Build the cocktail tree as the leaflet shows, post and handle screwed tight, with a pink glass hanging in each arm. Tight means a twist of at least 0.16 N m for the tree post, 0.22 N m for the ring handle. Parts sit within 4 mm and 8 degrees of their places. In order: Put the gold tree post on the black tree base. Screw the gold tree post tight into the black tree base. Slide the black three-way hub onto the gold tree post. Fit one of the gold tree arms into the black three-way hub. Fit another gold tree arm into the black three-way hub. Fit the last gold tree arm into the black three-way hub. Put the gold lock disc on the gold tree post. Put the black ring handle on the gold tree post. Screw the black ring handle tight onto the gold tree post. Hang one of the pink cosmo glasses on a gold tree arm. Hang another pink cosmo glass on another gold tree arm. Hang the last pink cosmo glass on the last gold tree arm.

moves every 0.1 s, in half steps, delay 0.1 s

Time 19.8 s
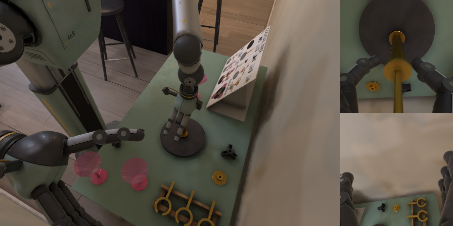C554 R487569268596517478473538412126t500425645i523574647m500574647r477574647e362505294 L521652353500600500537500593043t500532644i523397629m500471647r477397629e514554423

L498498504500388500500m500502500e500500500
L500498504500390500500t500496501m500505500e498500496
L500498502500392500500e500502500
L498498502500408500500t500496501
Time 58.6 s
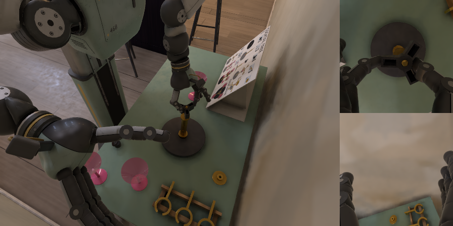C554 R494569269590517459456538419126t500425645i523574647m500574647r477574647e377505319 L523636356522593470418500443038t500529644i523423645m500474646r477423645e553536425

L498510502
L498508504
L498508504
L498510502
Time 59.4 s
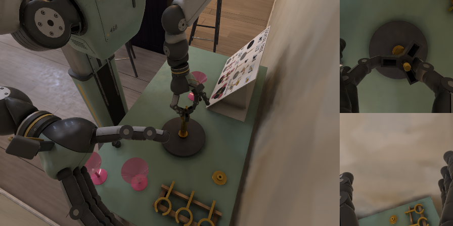C554 R494569269590517459456538419126t500425645i523574647m500574647r477574647e377505319 L523641356521593470418500443038t500529644i523423645m500474646r477423645e554540424

L500508502
L500508504
L498506504
L498506504
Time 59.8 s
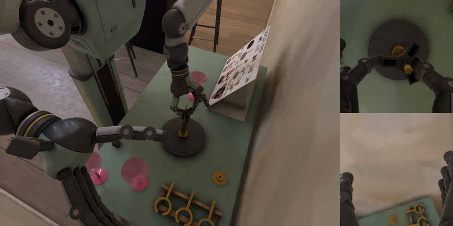C554 R494569269590517459456538419126t500425645i523574647m500574647r477574647e377505319 L523643356522593469418500443038t500529644i523423645m500474646r477423645e554541423

L500506502
L500498502
hold
hold
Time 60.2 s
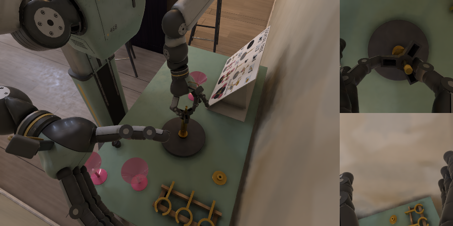C554 R494569269590517459456538419126t500425645i523574647m500574647r477574647e377505319 L523643356522593469418500443038t500529644i523423645m500474646r477423645e554541423

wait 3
Lt500481494m500529488
Rt500504500i500496500m500496500r500496500 Lt500491498m500514496
Rt500507500i500493500m500493500r500493500e490512496 Lt500501500m500500501
Rt500510500i500490500m500490500r500490500 Lm500499500
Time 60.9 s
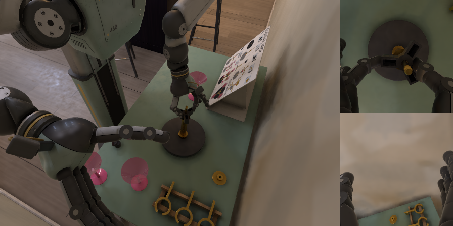C554 R494569269590517459456538419124t500428645i523570647m500570647r477570647e376506319 L523643356521593469418500443040t500530645i523423645m500473646r477423645e554541423

Rt500510500i500490500m500490500r500490500
Rt500509500i500489500m500489500r500489500 L500500504t500501500m500500499
Rt500507500i500489500m500489500r500489500 L500500504t500502500m500499500
Rt500506499i500489499m500489499r500489499 Lt500504500m500497500
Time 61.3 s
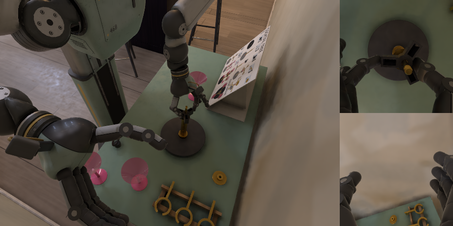C554 R494569269590517459456538419100t500439646i523557647m500557647r477557647e375507319 L523643356522593469418500443043t500532645i523423645m500471646r477423645e554541423

Rt500506499i500489499m500489499r500489499 Lt500504500
Rt500507500i500489500m500489500r500489500 Lt500503500
Rt500508499i500489500m500489500r500489500 Lt500501500i500488494m500498500r500488494
Rt500509499i500494500m500494500r500494500 Li500483491r500486492
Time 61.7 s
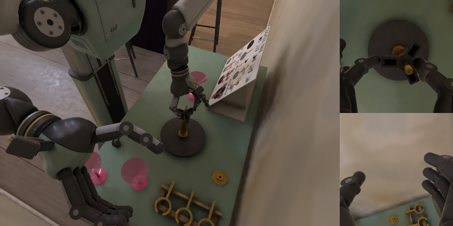C554 R494569269590517459456538419081t500445645i523544647m500544647r477544647e375507319 L523643356522593470418500443049t500535645i523421644m500468646r477421644e554541423

Rt500510500i500495500m500495500r500495500 Li500481489r500483490
Rt500510500i500496500m500496500r500496500 Li500487491m500499500r500485490
Rt500510500i500496500m500496500r500496500 Li500493494r500488492
Rt500503500 Li500496496r500493494
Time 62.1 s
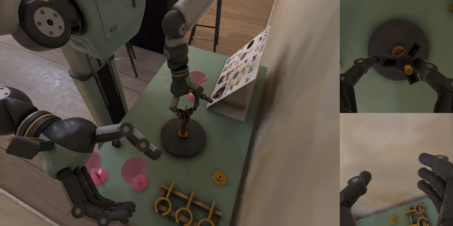C554 R494569269590517459456538419065t500456645i523538646m500538646r477538646e375507319 L523643356522593469418500443050t500535645i523403634m500467646r477400632e554541423

Ri500499500m500499500r500499500 Li500496496
Rt500502500i500499500m500499500r500499500 Li500496497r500497497
Rt500504500i500498500m500498500r500498500 Lr500498498
Rt500516498i500492499m500492499r500492499
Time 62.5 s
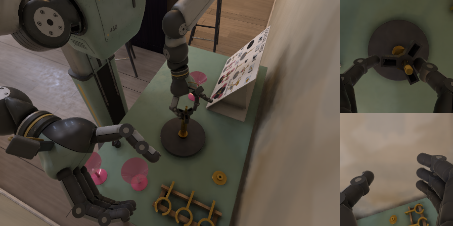C554 R494569269590517459456538419061t500458645i523537646m500537646r477537646e375507319 L523643356522593469418500443050t500535645i523402633m500467646r477401632e554541423

Rt500501500i500500501m500500501r500500501 Li500496496
Rt500501500i500501500m500501500r500501500e494508496 Li500496496
Rt500496501e488514496 Lr500497498
Ri500502500m500502500r500502500e486518496
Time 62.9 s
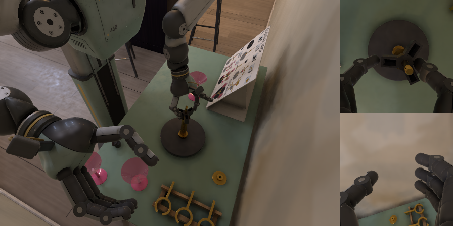C554 R494569269590517459456538419056t500463645i523536647m500536647r477536647e374508319 L523643356521593469418500443050t500535645i523401632m500467646r477402633e554541423

Re486518494 Lr500496496
Re486518494 L496488506r500497497
Re488516496 L494476512
L500466528498496502500
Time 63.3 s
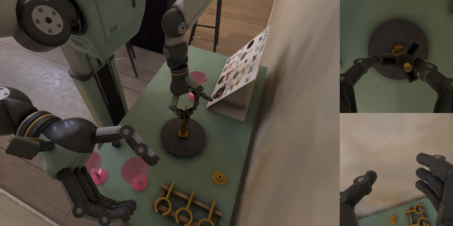C554 R494569269590517459456538419058t500461645i523537647m500537647r477537647e370512318 L522641357521593470418500443050t500535645i523401632m500467646r477398630e554540424

L509460546498490502500r500499499
L525458560500480504500
L541460567500470508500
L553464563500464508500
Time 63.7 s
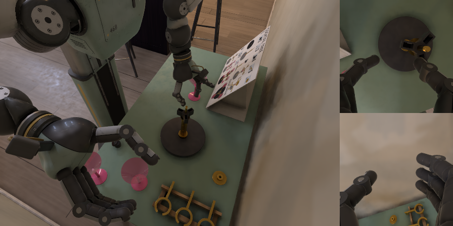C554 R493569269590517459456538419058t500461645i523537647m500537647r477537647e370512319 L527632369522593472427496431050t500535645i523401632m500467646r477398629e558534437

L559464559500462508500
L563466557500460508500e509472576
L565468555500460508500e495458570
L569468553500460506500e495466570
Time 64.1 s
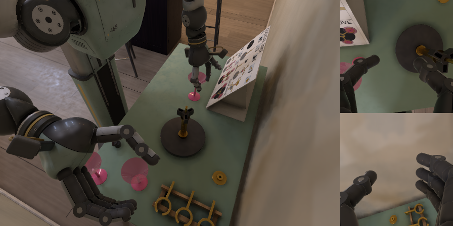C554 R494569269590517459456538419058t500461645i523537647m500537647r477537647e370512318 L541625381524595478451492413050t500535645i523401632m500467646r477398629e560528454

L571470551500464504500
L573472549500474504500
L573474551500482502500
L575474551500490500500
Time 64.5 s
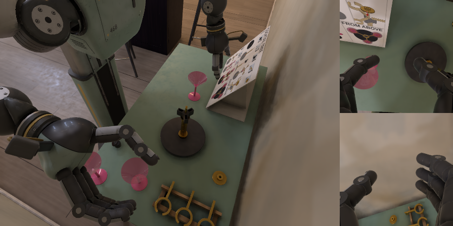C554 R494569269590517459456538419058t500461645i523537647m500537647r477537647e370512318 L557619392525595483470491405050t500535645i523401632m500467646r477398629e560527470

L573474549
L565476545e493504562
L555480541e491502550
L541486531e493504534
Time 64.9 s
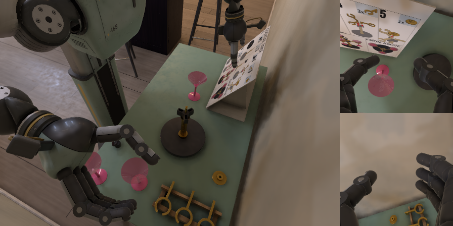C554 R494569269590517459456538419058t500461645i523537647m500537647r477537647e370512318 L570615400525595483471491405050t500535645i523401632m500467646r477398629e559528482

L528490520
L514494510
hold
hold
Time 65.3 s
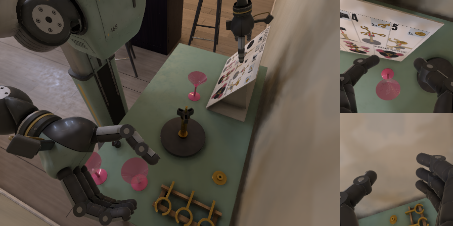C554 R494569269590517459456538419058t500461645i523537647m500537647r477537647e370512318 L576613404526595483471491405050t500535645i523401632m500467646r477398629e558528487

L498498502
hold
R498498504
R498496506
hold
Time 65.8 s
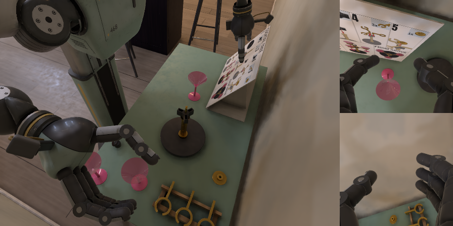C554 R494569269590517459456538419058t500461645i523537647m500537647r477537647e370512319 L576613404526595483471491405050t500535645i523401632m500467646r477398629e558528487

hold
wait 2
R498500502502500498500
R496502500506502498500e496510494
R496506498510502496500e494512492
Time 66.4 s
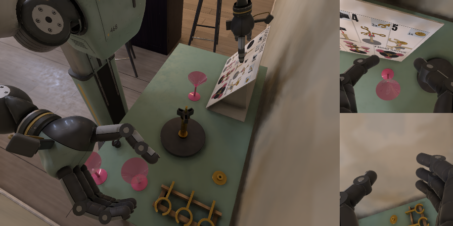C554 R493569269590516459456540419058t500461645i523537647m500537647r477537647e370512319 L576613404526595483471491405050t500535645i523401632m500467646r477398629e558528487

R496510498516504496500
R496512498520504494500e494516492
R496514496522504492500e488524488
R496520496526506490500e490526484
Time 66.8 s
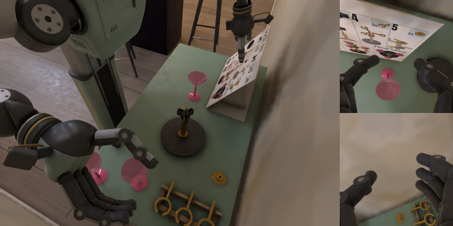C554 R493571268589518459456551426058t500461645i523537647m500537647r477537647e368516317 L576613404526595483471491405050t500535645i523401632m500467646r477398629e558528487

R498522496530508491500e492526484
R498526496534508491500e492530484
R500528496538508489500e492530482
R502530498542508487500e492534480
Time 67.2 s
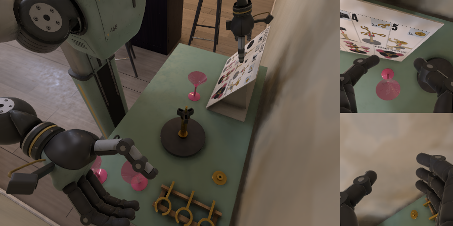C554 R493577266589522459457571444058t500461645i523537647m500537647r477537647e366522314 L576613404526595483471491405050t500535645i523401632m500467646r477398629e558528487

R502534498544510487500e492538478
R504538500548510487500e494540476
R506542504552512487500e494542476
R510544506554512487500e498544474
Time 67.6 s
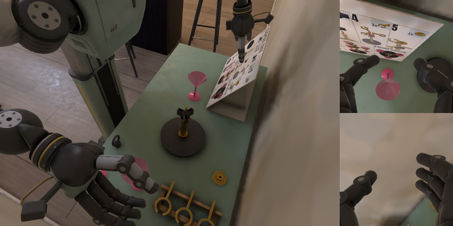C554 R494585266588527462462589476058t500461645i523537647m500537647r477537647e364531309 L576613404526595483471491405050t500535645i523401632m500467646r477398629e558528487

R514544508556512487500e502546472
R516546512558514489500e502546472
R520548516560514489500e507548470
R522548520562514489500e515548468
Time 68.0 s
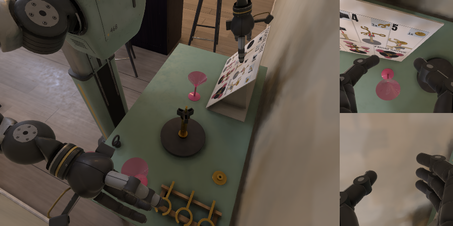C554 R497596267588534466471594520058t500461645i523537647m500537647r477537647e365541303 L576613404526595483471491405050t500535645i523401632m500467646r477398629e558528487

R524548524564516491500e519548468
R527548528564516493500e519548468
R529548531564516495500e527548466
R531548537568518497500e533544465
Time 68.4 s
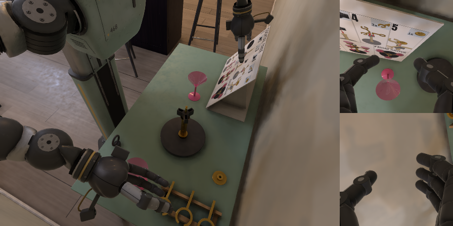C554 R503607273587543475482574564058t500461645i523537647m500537647r477537647e369551296 L576613404526595483471491405050t500535645i523401632m500467646r477398629e558528487

R531546541566518499500e535542467
R533544541564518501500e539540467 L498500504
R533542543562520505500e543538467
R531540547562522507500e549532467
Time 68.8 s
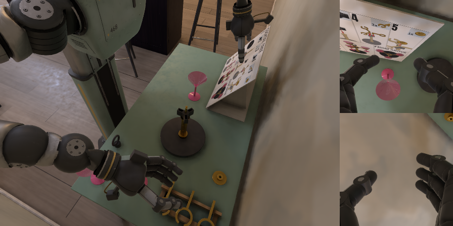C554 R511618281585552488493534594058t500461645i523537647m500537647r477537647e377560289 L576613404526595483471491405050t500535645i523401632m500467646r477398629e558528488

R529538547560522511500e551528467
R529534547558524513500e555524471
R527532544556526515500
R523530542550526519500
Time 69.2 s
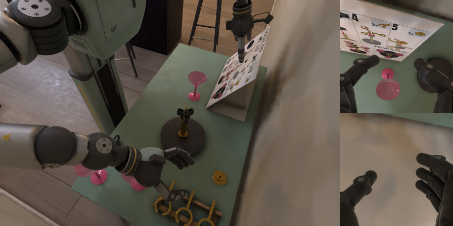C554 R517627291579562499509490599058t500461645i523537647m500537647r477537647e388565283 L576613404526595483471491405050t500535645i523401632m500467646r477398629e558528488

R519526542548528521500
R517522538544530521500e560504477 Le500498498
R515520534540530523500e562496477
R513516530536532523500e564494481
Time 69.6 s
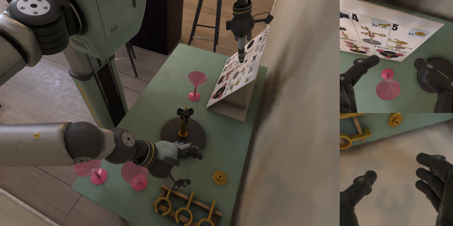C554 R521633298570571506529463588058t500461645i523537647m500537647r477537647e397567280 L576613404526595484471491405050t500535645i523401632m500467646r477398629e558528488

R510518526534534525500e564492483
R506514522528534524500e562486485
R504508516524534522500e558484489
R502506512520534522500e558484493
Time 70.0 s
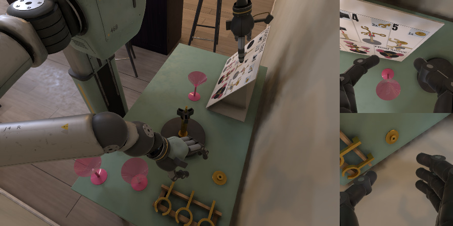C554 R523637304558581509559451564058t500461645i523537647m500537647r477537647e413564276 L576613404526595484471491405050t500535645i523401632m500467646r477398629e558528488

R500504508516536522500e558482495
R500502504512536520500e554478497
R498498498508534518500
R496496496506534516500e546476501
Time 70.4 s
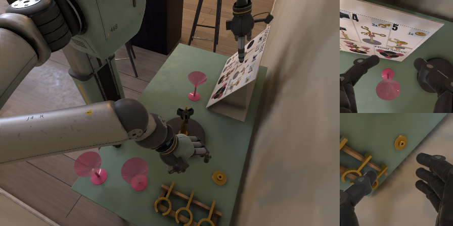C554 R523638305546589505581456539058t500461645i523537647m500537647r477537647e423560275 L576613404526595484471491405050t500535645i523401632m500467646r477398629e558528488

R496494494504534514500
R496492492502532514500e542474503
R496490490502532512500e540472505
R496488490500530510500e532472505
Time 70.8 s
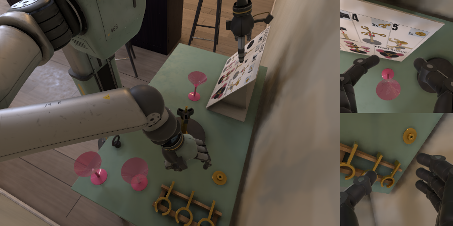C554 R523637303537593497592464516058t500461645i523537647m500537647r477537647e431554276 L576613404526595483471491405050t500535645i523401632m500467646r477398629e558528488

R494490490498528508500e534480507
R496488490496526506500e532480507
R496488490496522506500e524480504
R496488490498518504500e522482506
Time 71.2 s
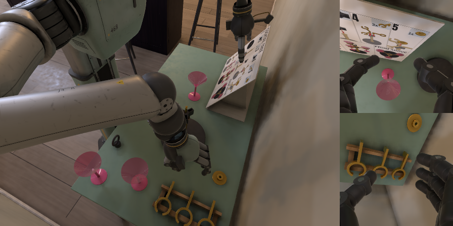C554 R522635300530595489595469497058t500461645i523537647m500537647r477537647e436549277 L576613404526595483471491405050t500535645i523401632m500467646r477398629e558528488

R494490492498516504500
R496490492496514502500
R496492494496512502500
R498494498498508502500
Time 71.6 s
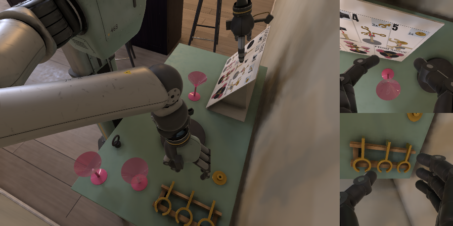C554 R521634298527595484595471487058t500461645i523537647m500537647r477537647e439547278 L576613404526595483471491405050t500535645i523401632m500467646r477398629e558528488

hold
R498498500
hold
hold
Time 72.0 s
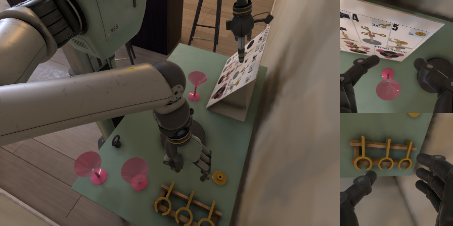C554 R521633297525595483595472484058t500461645i523537647m500537647r477537647e440547278 L576613404526595483471491405050t500535645i523401632m500467646r477398629e558528488

hold
R500512498
R502528494500502500500
R506546488502504502500e516516500
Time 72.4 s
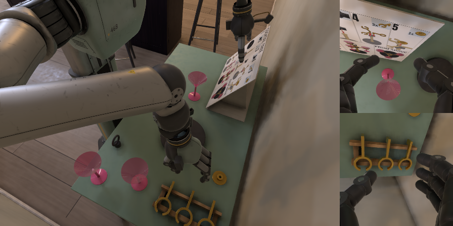C554 R521636296525595483595472484058t500461645i523537647m500537647r477537647e440548278 L576613404526595483471491405050t500535645i523401632m500467646r477398629e558528488

R508556484504506502500t500502500i500498500m500498500r500498500e518518500
R508562482508510504500t500505500i500495500m500495500r500495500
R508560482510514506500t500509500i500491500m500491500r500491500
R508562482510518510500t500511500i500489500m500489500r500489500
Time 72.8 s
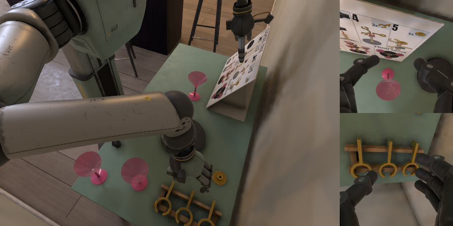C554 R524650292520597486594477475050t500465645i523533647m500533647r477533647e445553278 L576613404526595483471491405050t500535645i523401632m500467646r477398629e558528488

R508560484512520510500t500512500i500488500m500488500r500488500
R508558484514520514500t500509498i500496499m500496499r500496499
R508554484516518518500t500501500i500499500m500499500r500499500
R508542486516514518500t500502500i500498500m500498500r500498500
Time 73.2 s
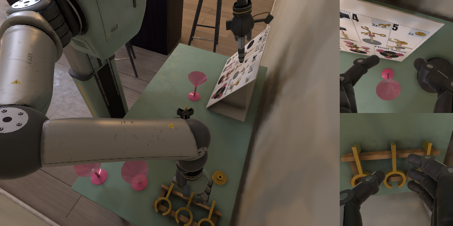C554 R526663289507600495591491460031t500475645i523524646m500524646r477524646e455560280 L576613404526595483471491405050t500535645i523401632m500467646r477398629e558528488

R504526492512508514500t500506498i500496499m500496499r500496499e544510515
R500512498t500519493i500490497m500490497r500490497
Rt500502500i500498500m500498500r500498500
R498498502500500500500t500505499i500497500m500497500r500497500
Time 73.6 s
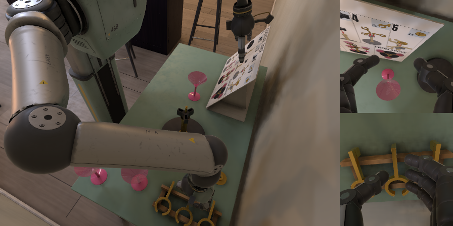C554 R526667288501600500590499457015t500485642i523518645m500518645r477518645e460561282 L576613404526595483471491405050t500535645i523401632m500467646r477398629e558528488

Rt500492504i500503502m500503502r500503502
Rt500494502
hold
hold
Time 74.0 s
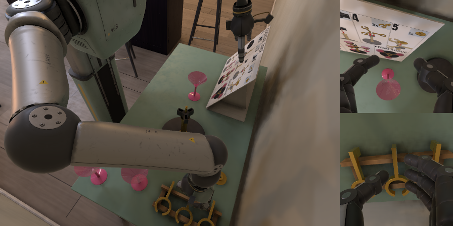C554 R527667288501600500590500457024t500479645i523520647m500520647r477520647e460561283 L576613404526595483471491405050t500535645i523401632m500467646r477398629e558528488

R498498500
R496498498
hold
hold
hold
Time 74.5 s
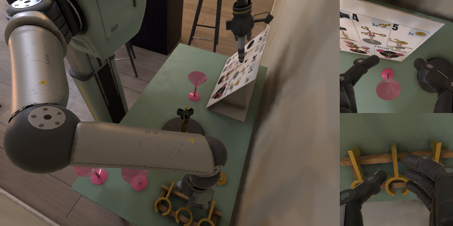C554 R526667287501600500590500457026t500477645i523521647m500521647r477521647e460561282 L576613404526595483471491405050t500535645i523401632m500467646r477398629e558528488

R500516502
R500534502498498502500
R498542502
R500538502t500501500i500498500m500498500r500498500
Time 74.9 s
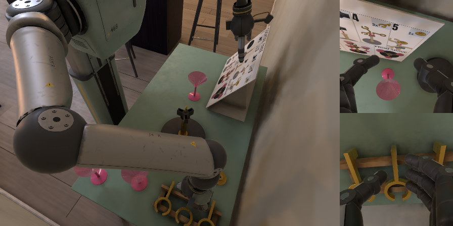C554 R526673287499600500590500457026t500477645i523521647m500521647r477521647e462565283 L576613404526595483471491405050t500535645i523401632m500467646r477398629e558528488

R498530502t500504500i500495500m500495500r500495500
R498522502
R498512502t500504500i500495500m500495500r500495500
Rt500504500i500494500m500495500r500494500
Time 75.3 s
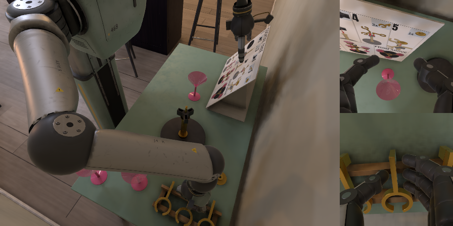C554 R527678287500600499590500457018t500481645i523516647m500516646r477516647e463568284 L576613404526595483471491405050t500535645i523401632m500467646r477398629e558528488

Rt500504500m500495500
Rt500504500i500494500m500495500r500494500
Rt500504500i500494500m500495500r500494500
Rt500504500i500494500m500495500r500494500
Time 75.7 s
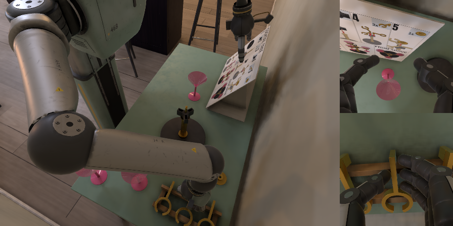C554 R527678287500600499590500457010t500484645i523510647m500511646r477510647e463568284 L576613404526595483471491405050t500535645i523401632m500467646r477398629e558528488

Rt500505500i500494499m500495500r500494499
Rt500499500m500495500r500499499
Rt500501500i500498499m500501500r500498499
Rt500508497i500496498m500498499r500495498
Rt500515494i500493497m500495498r500491497
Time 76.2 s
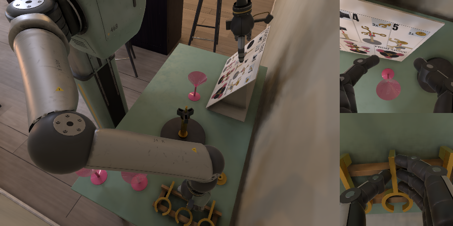C554 R527678287499600500590500457006t500484645i523507647m500507647r477508647e463568284 L576613404526595483471491405050t500535645i523401632m500467646r477398629e558528488

Rt500520491i500490496m500491496r500489496
R498500500
R498490500i500490495
R500478502
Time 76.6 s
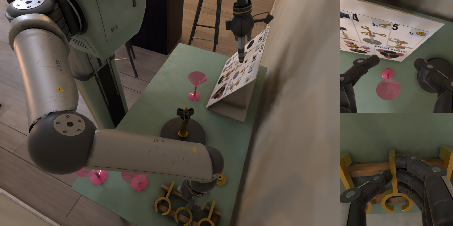C554 R526678287499600499590500457003t500486644i523506647m500506646r477506647e463568284 L576613404526595483471491405050t500535645i523401632m500467646r477398629e558528488

R500462514500498498500r500490495
R497450530500492500500i500490496r500489495e500472498
R497442548500484500500e504464502 Le500502496
R499434566500476500500
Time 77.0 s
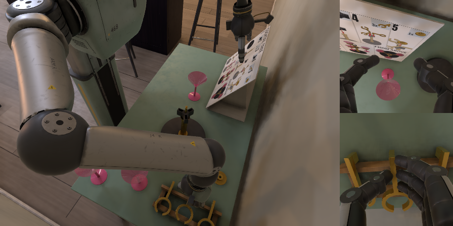C554 R527670291500600499592500461003t500486644i523506647m500506646r477506647e462562283 L576613404526595483471491405050t500535645i523401632m500467646r477398629e557528488

R495428576500472502500
R495424580500470502500
R495422582500468500500e518454514
R493424584500468500500e524436522
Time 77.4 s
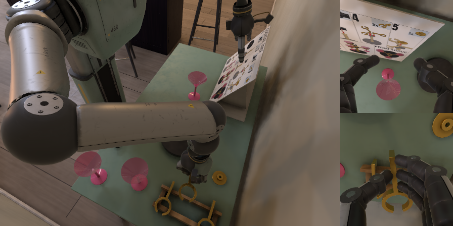C554 R526654308500600499598500482003t500486644i523506647m500506646r477506647e463552284 L576613404526595483471491405050t500535645i523401632m500467646r477398629e557528488

R493426584500468502500e524434524
R494426586502470502500e527438530
R497430584502478502500e527436534
R499436578500486500500e527444536
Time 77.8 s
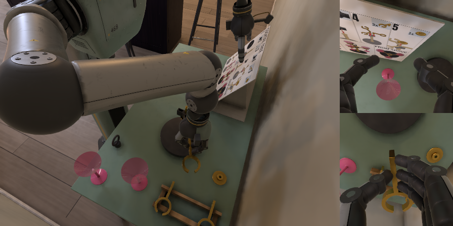C554 R525638326500600499600500504003t500486644i523506647m500506646r477506647e467538291 L576613404526595483471491405050t500535645i523401632m500467646r477398629e557528488

R499444568
R497456554e519468528
R497470538e514468524
R500480524e510474520
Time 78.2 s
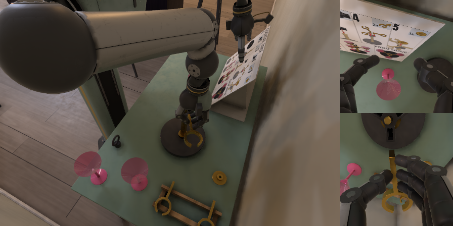C554 R524628340500600499600500509003t500486644i523506647m500506646r477506647e471529297 L576613404526595483471491405050t500535645i523401632m500467646r477398629e557528488

R498490512e506488512
hold
hold
hold
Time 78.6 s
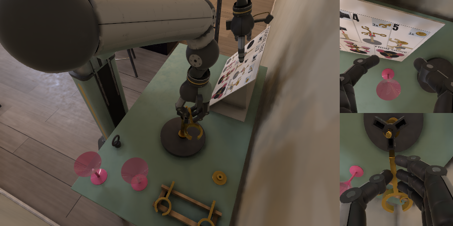C554 R524626342500600499600500509003t500486644i523506647m500506646r477506647e471527298 L576613404526595483471491405050t500535645i523401632m500467646r477398629e557528488

R492512510502508496500
R488524518502514492500
R488526514500510494500
R492520508500504496500
